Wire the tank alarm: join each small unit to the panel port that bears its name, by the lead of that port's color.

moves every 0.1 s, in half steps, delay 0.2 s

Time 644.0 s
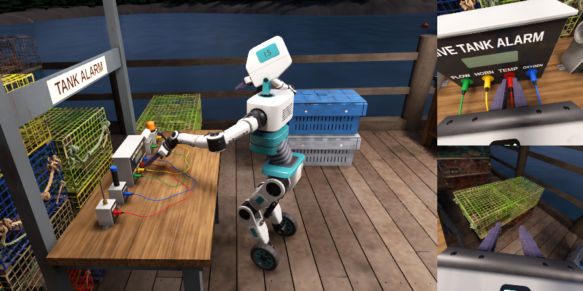C525 R533655855443557559572500569051e630660832 L384709650423564504505500600015e490653598

L476500501
L474500502
L479500501
hold
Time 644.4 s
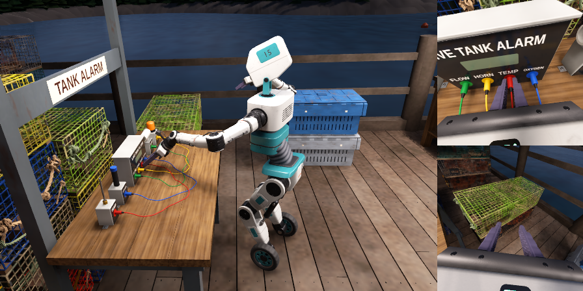C525 R534655855443557559572500569051e630660832 L381709650424565504505500600015e489653599

hold
L487500501
L494500500
L500500500
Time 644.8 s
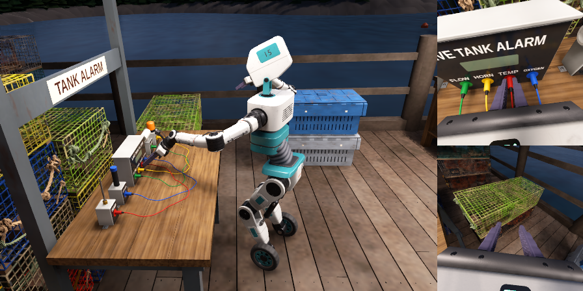C525 R534655855443557559572500569051e630660832 L381709650424565503504500600015e488654600

L501500501
L501500501
hold
hold
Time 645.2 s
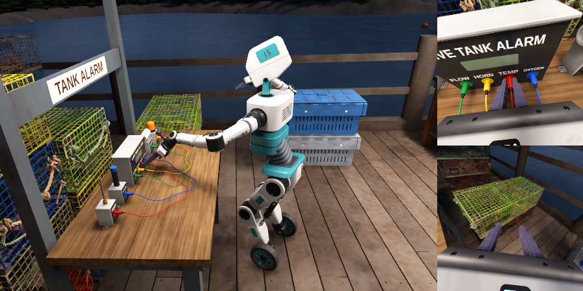C525 R533655855443557559572500569051e630660832 L381709650423564503504500600015e489653599

L503500500500500500535
hold
hold
hold
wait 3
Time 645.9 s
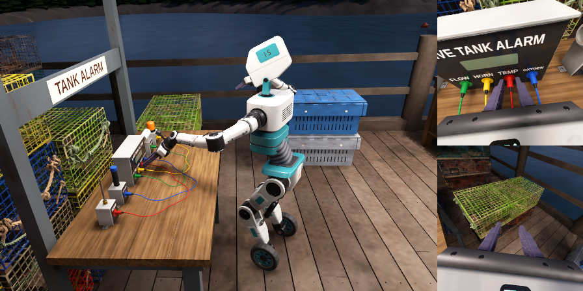C525 R533655855443557559572500569051e630660832 L382709650423564504504500600042e489653599

hold
L506492500
L518478499
L531462498
L544452497
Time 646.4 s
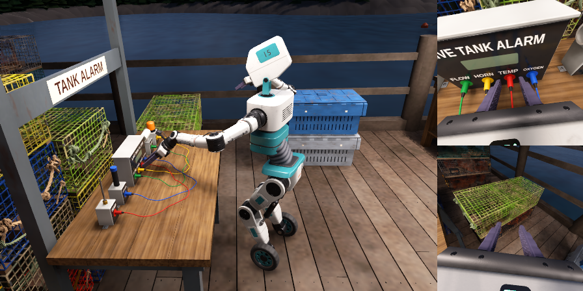C525 R533655855443557559572500569051e630660832 L382708650423564503504500600050e490653598

L554444496
L560440496
L564440495
L565440497
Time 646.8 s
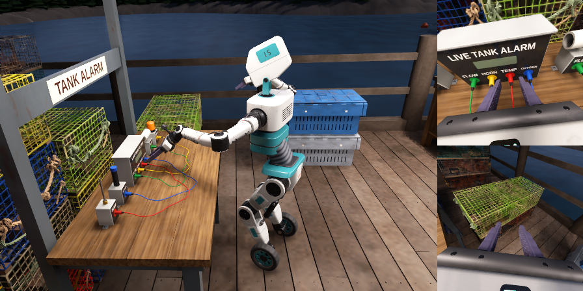C525 R533655855443557559572500569051e630660832 L392698650423564503504500600050e496651593

L565442497e536500477
L564448495e533504480
L557454496e527504485
L545462499
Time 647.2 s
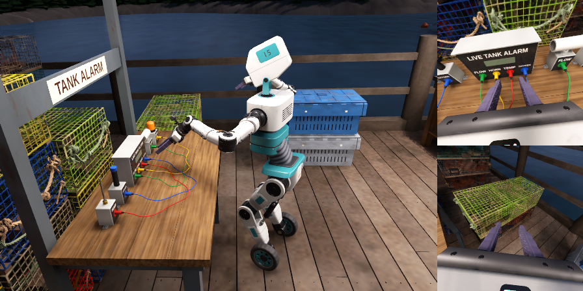C525 R533655855443557559572500569051e629660832 L406685649423564503504500600050e505649588

L530476500
hold
L501500499
hold
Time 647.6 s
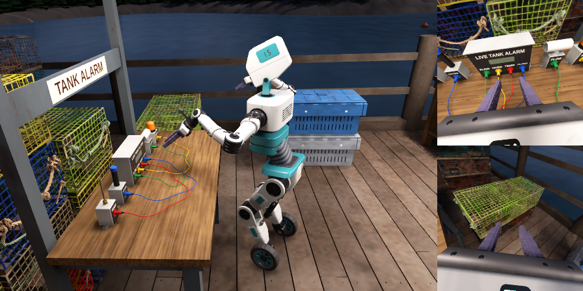C525 R533655855443557559572500569051e630660832 L417677649423564504504500600050e510650586

hold
hold
hold
hold
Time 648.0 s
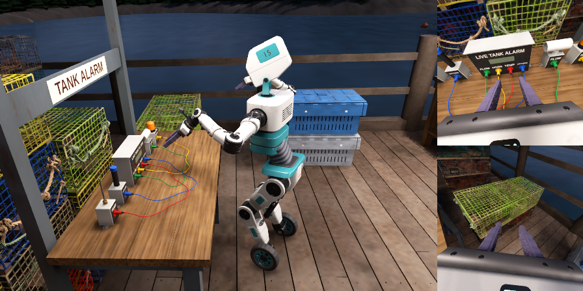C525 R533655855443557559572500569051e630660832 L417676648423564503504500600050e510650585

hold
hold
hold
hold
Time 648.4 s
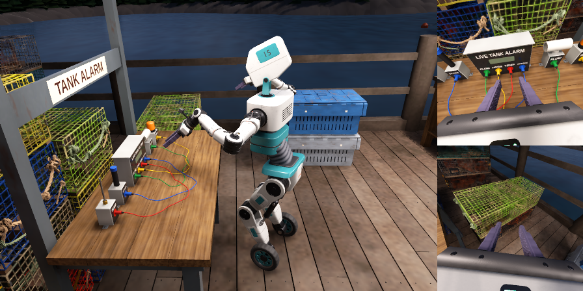C525 R533655855443557559572500569051e630660832 L417677648423564503504500600050e510650586

done
